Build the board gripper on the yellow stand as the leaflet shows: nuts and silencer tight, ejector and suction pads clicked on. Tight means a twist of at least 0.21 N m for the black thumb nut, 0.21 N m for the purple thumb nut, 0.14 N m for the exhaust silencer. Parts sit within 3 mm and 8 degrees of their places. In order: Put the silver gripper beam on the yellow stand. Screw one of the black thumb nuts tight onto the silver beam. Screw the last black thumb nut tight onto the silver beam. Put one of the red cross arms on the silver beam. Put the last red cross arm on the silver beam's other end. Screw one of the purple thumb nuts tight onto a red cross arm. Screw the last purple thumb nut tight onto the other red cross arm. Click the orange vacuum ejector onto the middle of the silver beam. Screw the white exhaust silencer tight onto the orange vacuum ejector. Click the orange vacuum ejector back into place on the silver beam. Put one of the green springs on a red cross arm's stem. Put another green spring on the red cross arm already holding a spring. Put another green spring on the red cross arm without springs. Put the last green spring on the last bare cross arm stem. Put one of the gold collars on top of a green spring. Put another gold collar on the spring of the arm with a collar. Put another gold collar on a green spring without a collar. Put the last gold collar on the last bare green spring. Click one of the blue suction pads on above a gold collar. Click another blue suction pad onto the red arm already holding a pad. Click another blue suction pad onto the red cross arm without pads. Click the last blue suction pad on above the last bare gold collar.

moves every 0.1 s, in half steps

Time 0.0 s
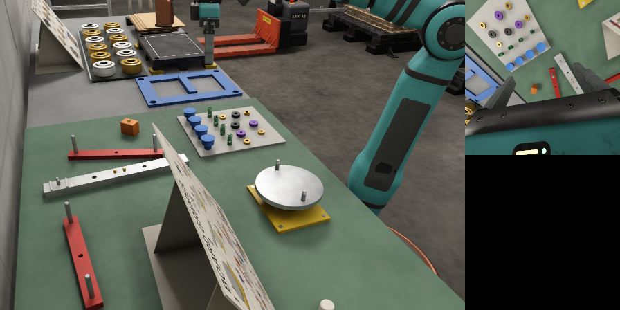C533 R488587500500600500505500400110

R502498500
E494510
E479532
E463557
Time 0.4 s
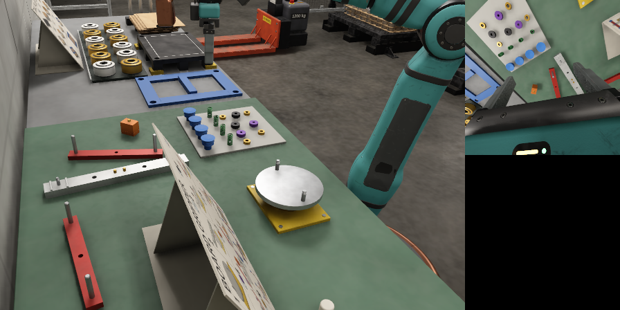C533 R488587500500600500505500400110

E455567
E463556
hold
hold
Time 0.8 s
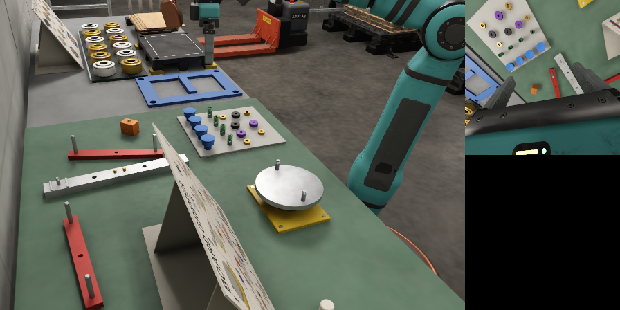C533 R488587500500600500505500400110

hold
hold
hold
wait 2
B497498503
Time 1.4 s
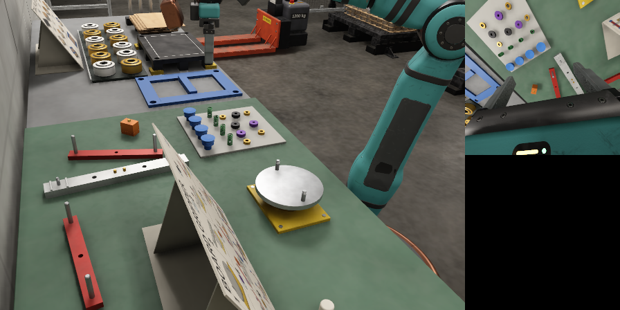C533 R488587500500600500505500400110

B490491511
B480482521
B470473531
B463466540
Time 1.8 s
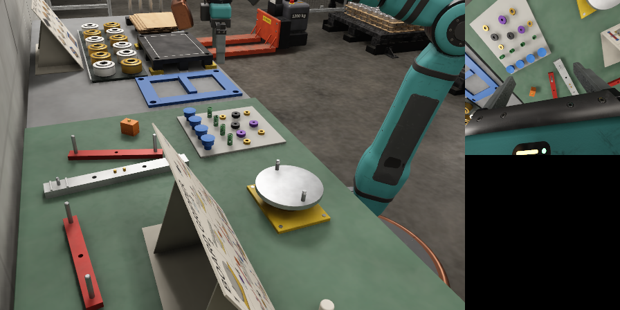C533 R496587500500600500512500401110

B458460546
B455457549
B454457550
B455459548
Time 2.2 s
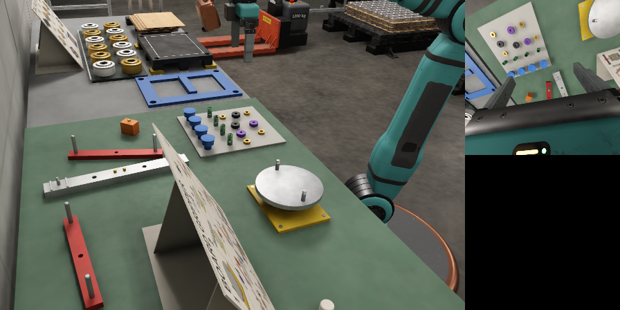C533 R511587504500600500527500404110

B459463544
B465468538
B474475529
B483484518
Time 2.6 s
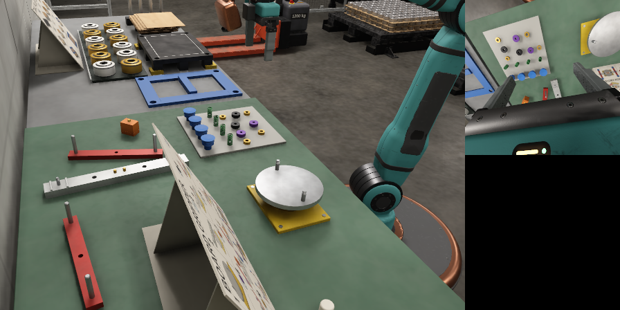C533 R521587508500600500536500407110

B493494508
hold
hold
hold
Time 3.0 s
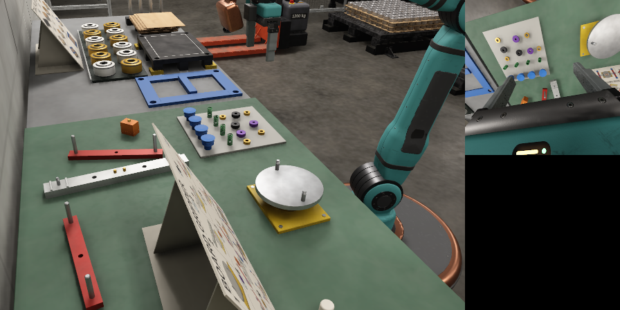C533 R521588507500600500537500407110

hold
hold
hold
R493504495
R478510489500500500494
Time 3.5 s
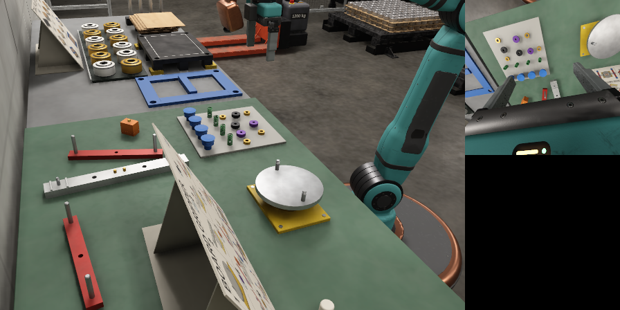C533 R521587507500600500537500407110

R455524478
R431538468500498500494
R411550458
R399556451499498502494
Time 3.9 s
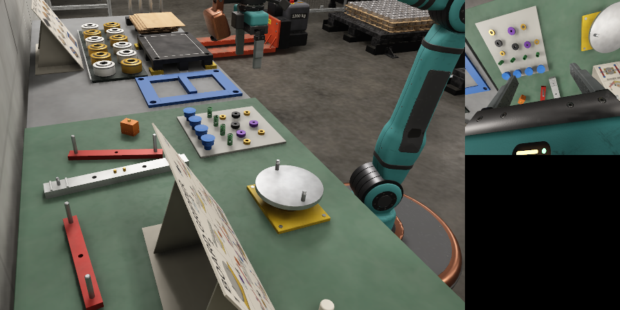C533 R512593503501600500538500407098

R392560447499498502500
R390562446499498502495
R388562445
R389562445499498502494
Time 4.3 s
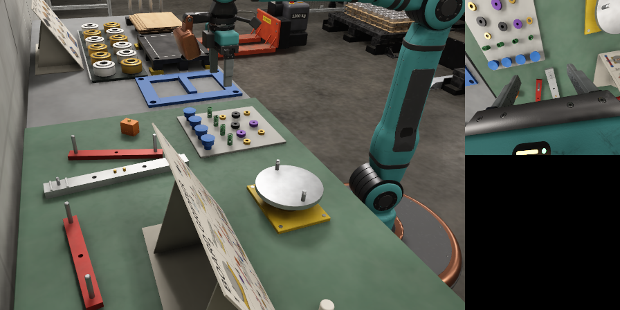C533 R496602495500600500538500408087

R389562445
R391564445500498500495
R388562446
R388562446500498500494
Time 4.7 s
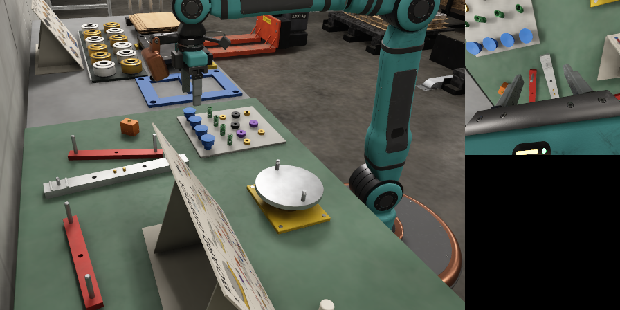C533 R476613486501600500539500408076

R388562446499498502500
R389562445499498502495
R389562445499498502500
R389562445499498502494
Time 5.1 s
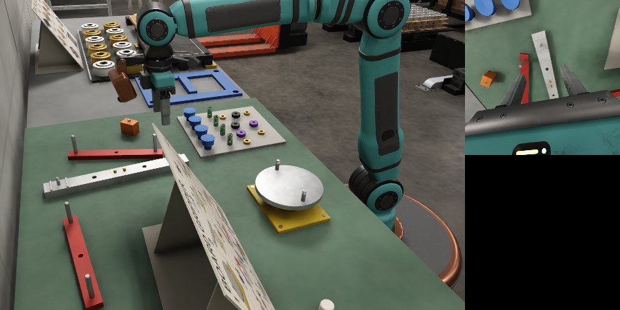C533 R457623477500600500540500408065

R389562444
R390564447499498502497
R400566453
R415566459
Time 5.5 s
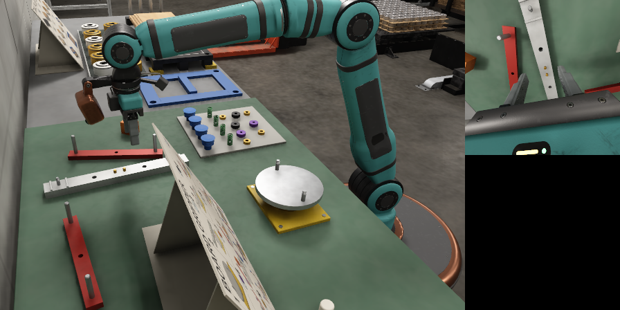C533 R439634468500600500541500409056

R444558473499498502500
R470546484
R492528494
R501514498
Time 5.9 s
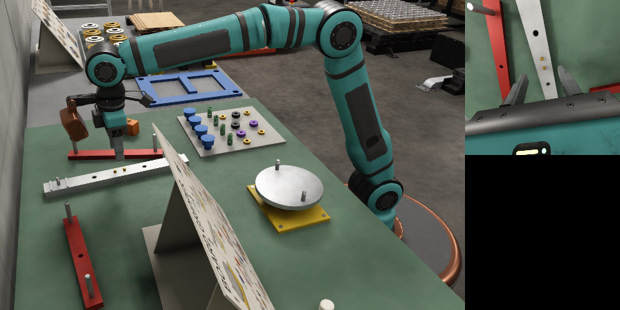C533 R432642465500600500542500409056

R503504499500500500500
hold
hold
hold
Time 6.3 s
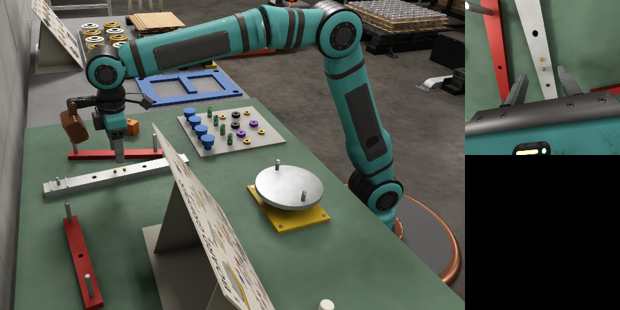C533 R432644465500600500542500409056

hold
hold
R503494499
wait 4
R503504499
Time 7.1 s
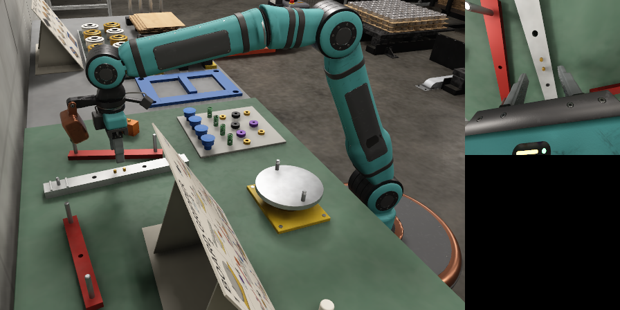C533 R432643465500600500542500409056

R503516499
R503536499
R502556501
R504568502
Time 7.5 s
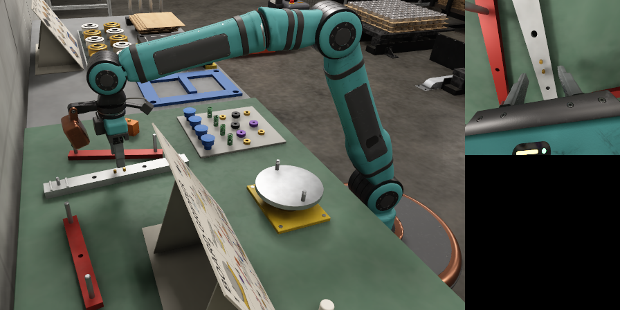C533 R432648465500600500542500409056

R504570502
R503556499
R503540499
R503522499
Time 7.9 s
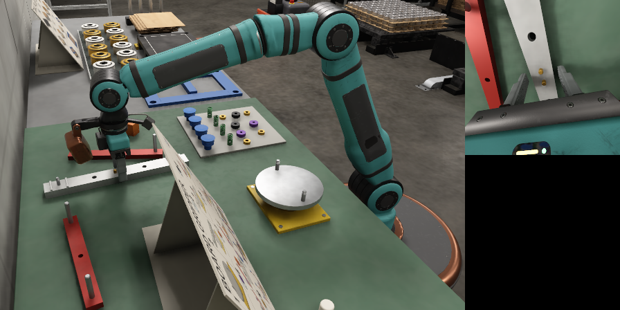C533 R432658465500600500542500409056

hold
hold
hold
R502498501500500500460
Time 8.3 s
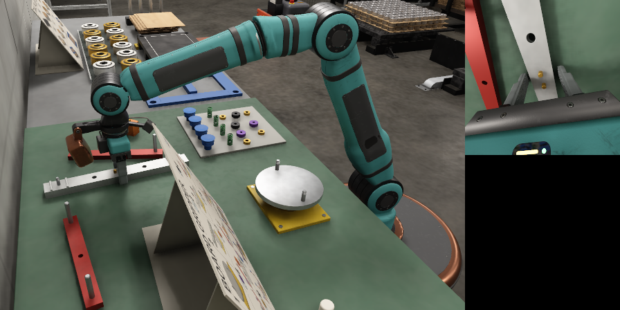C533 R432660465500600500542500409056

R500498500500500500460
R500498500500500500460
R500498500500500500490
R502498501500500500490
R502498501500500500490
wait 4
R501484498
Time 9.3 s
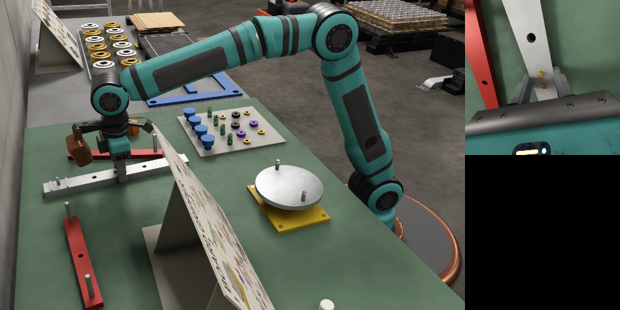C533 R432660465500600500542500409040

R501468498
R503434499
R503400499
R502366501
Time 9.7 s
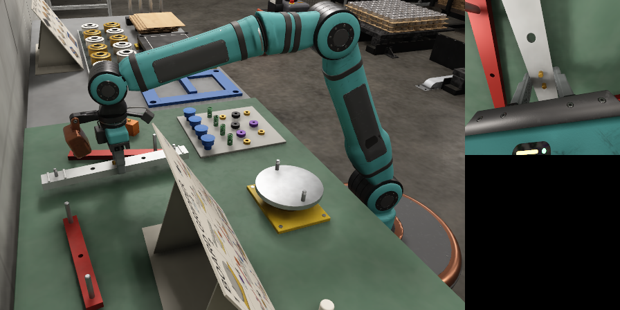C533 R432650465500600500542500409040

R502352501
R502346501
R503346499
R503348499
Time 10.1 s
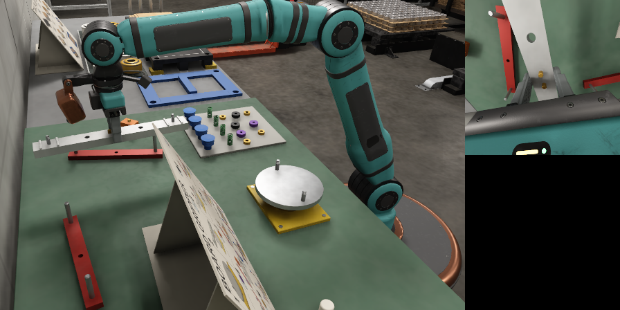C533 R432627465500600500542500409040

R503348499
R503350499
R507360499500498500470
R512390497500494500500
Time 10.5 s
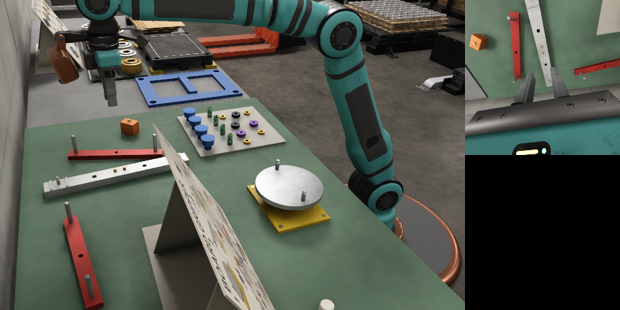C533 R433603465500600500542500409019

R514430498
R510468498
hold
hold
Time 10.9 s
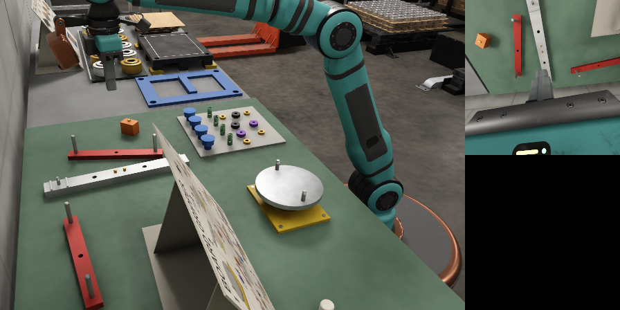C533 R434598464500600500544500410000

R500508500500502500528
R497522501500504500540
R493550501500504500540
R493576501500504500526
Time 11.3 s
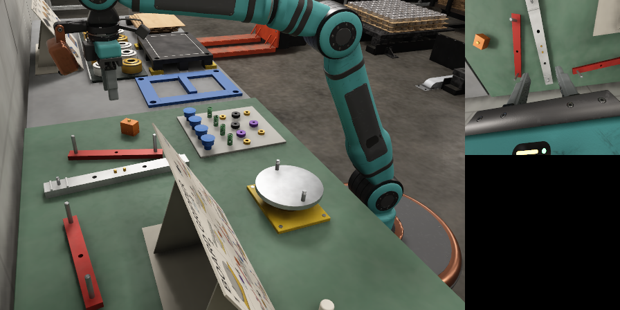C533 R433602464500600500543500410056

R495596502500504500500
R499604502
R502608501
R503612499
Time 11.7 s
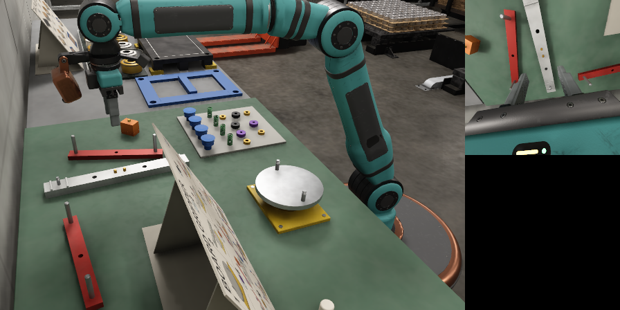C533 R432617465500600500541500409055

R503612499
R503612499
R502608501
R502602501
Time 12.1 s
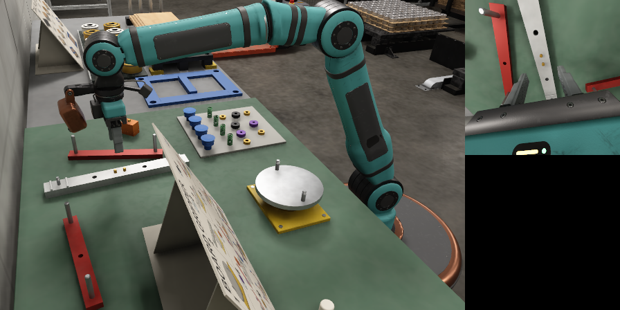C533 R432638464500600500541500409055

R502582501
R503558499
R503532499
hold
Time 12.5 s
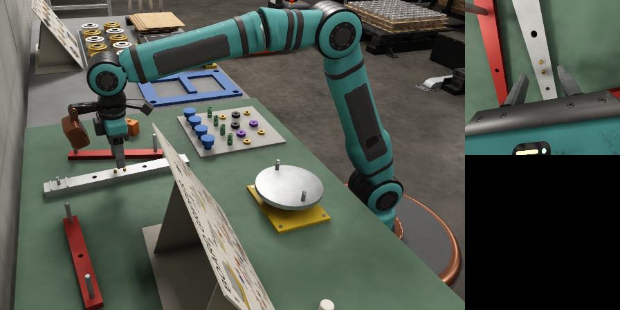C533 R432648464500600500541500409055

hold
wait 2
R502502501
R502510501
R502526501
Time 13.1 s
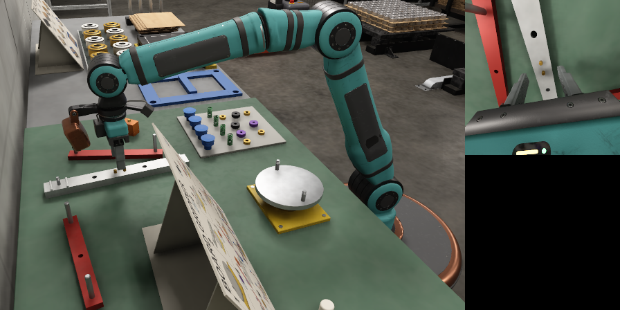C533 R432649465500600500541500409055

R500540500
R500548500
R502550501
R502542501
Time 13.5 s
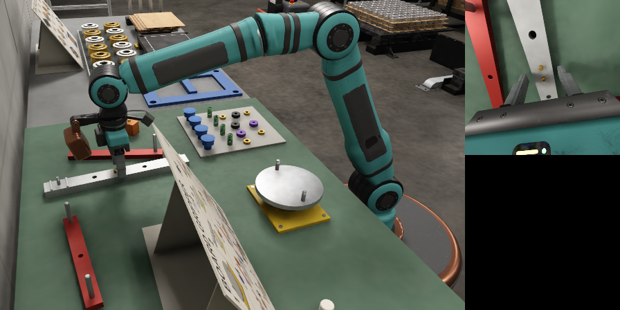C533 R432656465500600500541500409055

R503530499
R503516499
hold
hold
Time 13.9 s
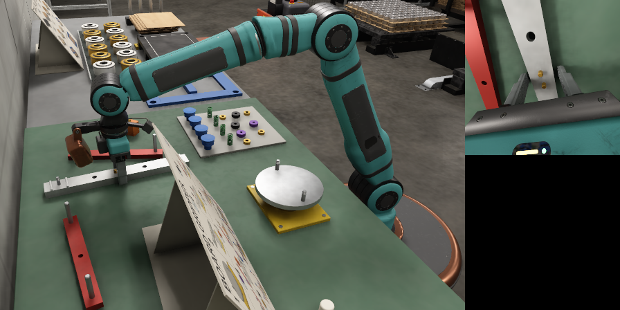C533 R432660465500600500541500409055

hold
R502498501500500500460
R502498501500500500460
R502498501500500500460
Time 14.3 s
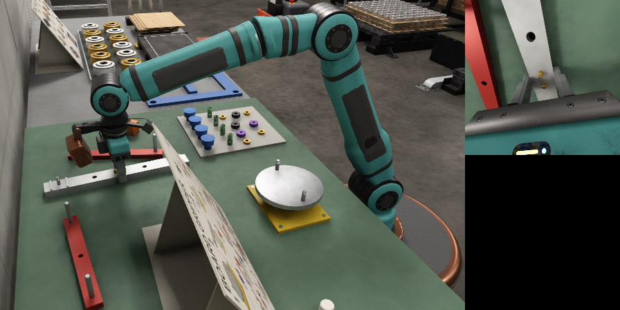C533 R432660465500600500541500409039

R502498501500500500490
R502498501500500500490
R502498501500500500490
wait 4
R501484498
R501468498
R503434499
